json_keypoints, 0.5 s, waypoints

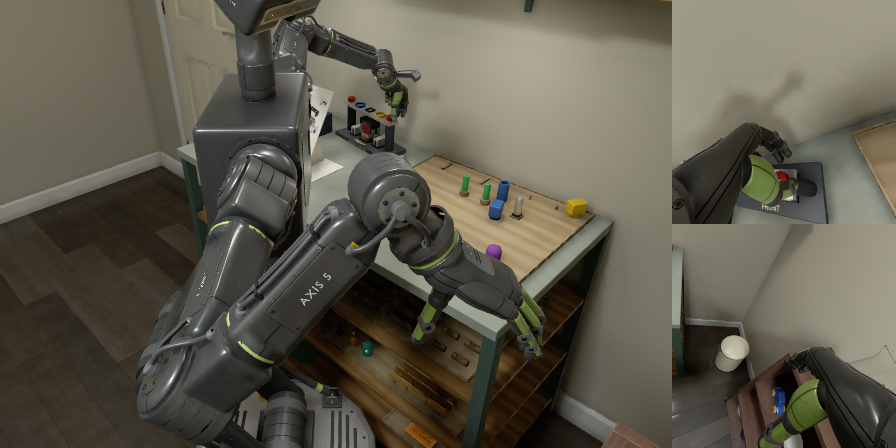R 316 -461 358, 0 0 -100, 100 0 0, 96, tips 15 -12 123, 21 106 124, 4 106 125, -13 107 122, -28 104 102. L 343 741 141, 0 0 -100, -47 -88 0, 29, tips 15 -25 124, 24 -68 125, 6 -69 126, -10 -40 66, -22 -39 60. Base. Camera 172 -903 801, -2 84 -55, 100 1 -1
{"right": {"points": [315.9, -461.1, 478.2, 257.8, -461.1, 358.3, 373.8, -461.0, 358.2], "thumb": [15.0, -12.1, 123.1], "index": [21.1, 105.7, 124.2], "middle": [4.0, 106.3, 125.3], "ring": [-12.5, 106.7, 121.6], "little": [-28.1, 104.4, 102.2]}, "left": {"points": [343.2, 740.8, 261.3, 331.6, 720.0, 141.2, 354.6, 762.8, 141.4], "thumb": [14.8, -25.1, 124.4], "index": [23.9, -68.5, 125.1], "middle": [6.4, -68.9, 125.6], "ring": [-9.7, -40.0, 65.7], "little": [-21.7, -38.7, 59.9]}, "base": [0.0, 0.0, 0.000]}

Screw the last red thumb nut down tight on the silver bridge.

{"right": {"points": [313.9, -461.2, 478.8, 255.8, -461.3, 358.9, 371.8, -461.2, 358.7], "thumb": [14.9, -12.0, 123.1]}, "left": {"points": [321.4, 741.1, 263.2, 310.5, 721.2, 143.1, 332.8, 762.6, 143.4], "thumb": [12.6, -26.9, 124.0], "index": [23.9, -68.0, 125.0], "middle": [6.1, -68.3, 125.3], "little": [-21.5, -38.7, 60.0]}, "base": [0.0, -0.2, 0.000]}
